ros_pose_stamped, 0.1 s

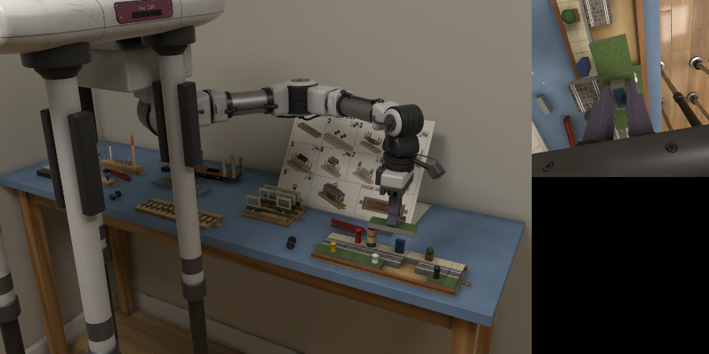R 367 -536 133, 0 2 -100, -100 -8 0, 13. Base. Camera -696 -858 655, 79 49 -36, 52 -86 -2
pose: {position: {x: 0.3673, y: -0.5362, z: 0.1329}, orientation: {x: -0.734, y: 0.679, z: 0.008, w: 0.006}}
gripper: {position: 0.0131}
base: {forward: 0.0000, left: 0.0000, turn_left: 0.000}

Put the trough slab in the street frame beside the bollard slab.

pose: {position: {x: 0.3541, y: -0.5693, z: 0.1025}, orientation: {x: -0.711, y: 0.703, z: 0.004, w: 0.000}}
gripper: {position: 0.0000}
base: {forward: 0.0001, left: 0.0000, turn_left: 0.000}
